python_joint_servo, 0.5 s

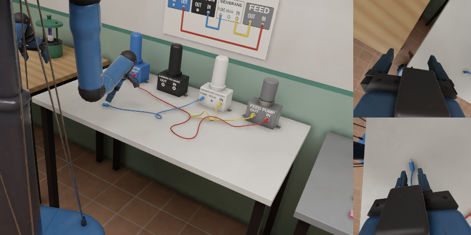R joints 12 0 102 22 -107 -98, 420 -208 850, -2 36 -93, 100 3 -1, 31. L joints -5 -1 125 0 -98 4, 489 179 969, 42 -4 -90, -2 -100 3, 94. Torso joints 727. Base. Camera -1056 -620 1593, 88 5 -48, 11 -99 10
right.servo_j([0.210, -0.008, 1.789, 0.376, -1.861, -1.717])
right.gripper.move(0.031)
left.servo_j([-0.089, -0.020, 2.173, -0.001, -1.714, 0.072])
left.gripper.move(0.094)
torso.move(0.727)
base.move(0.000, 0.000, 0.000)

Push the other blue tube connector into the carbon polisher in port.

right.servo_j([0.180, -0.025, 1.707, 0.375, -1.747, -1.702])
